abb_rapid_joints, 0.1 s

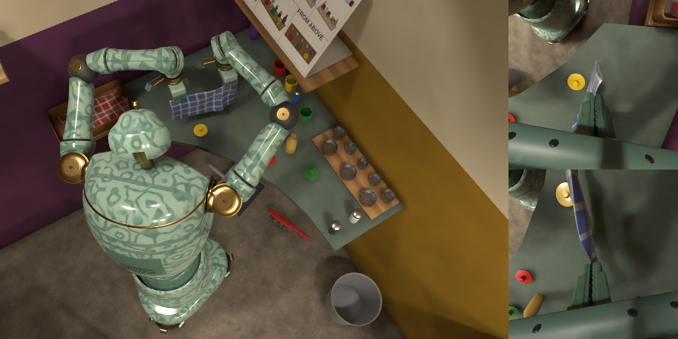R joints 135 29 -96 87 -108 123 -108, 545 -139 194, 0 1 -100, 83 56 1, 2. L joints 130 14 -81 95 160 -126 75, 449 10 198, 0 0 -100, 82 57 -1, 2. Torso joints 181. Base. Camera -311 -379 1451, 40 5 -91, 21 -98 3
T_ROB_R: MoveAbsJ [135.0,28.8,-95.8,86.5,-107.9,123.0,-108.3], vmax, fine, tool0;
T_ROB_R: g_MoveTo 1.8;
T_ROB_L: MoveAbsJ [130.4,13.8,-81.5,95.0,159.9,-126.2,74.8], vmax, fine, tool0;
T_ROB_L: g_MoveTo 1.8;
Set_torso [181.0];
Set_base [0.0,0.0,0.0];

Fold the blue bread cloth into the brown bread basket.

T_ROB_R: MoveAbsJ [135.0,28.8,-95.8,86.6,-107.9,123.0,-108.3], vmax, fine, tool0;
T_ROB_R: g_MoveTo 0.5;
T_ROB_L: MoveAbsJ [130.4,13.8,-81.4,95.1,159.9,-126.1,74.8], vmax, fine, tool0;
T_ROB_L: g_MoveTo 0.1;
Set_base [1.7,-7.5,6.1];
